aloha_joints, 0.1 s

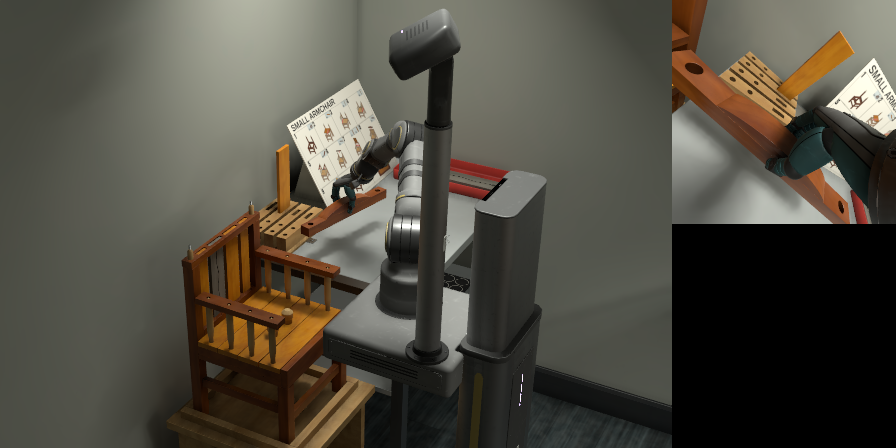R joints 68 55 22 73 16 27 -58, 459 -417 425, -1 0 -100, 97 -24 0, 25, tips 12 20 104, 18 57 105, 3 57 105. Torso joints 569. Base. Camera -818 1865 1782, 44 -77 -47, -87 -50 0
[1.180, 0.962, 0.379, 1.282, 0.279, 0.470, -1.007, 0.31, 0.012, 0.020, 0.104, 0.018, 0.057, 0.105, 0.003, 0.057, 0.105, 0.569, 0.000, 0.000, 0.000]

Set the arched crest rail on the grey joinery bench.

[1.216, 1.128, 0.393, 1.165, 0.273, 0.439, -1.088, 0.12, 0.015, 0.040, 0.098, 0.017, 0.045, 0.101, 0.003, 0.050, 0.103, 0.569, 0.000, 0.000, 0.000]
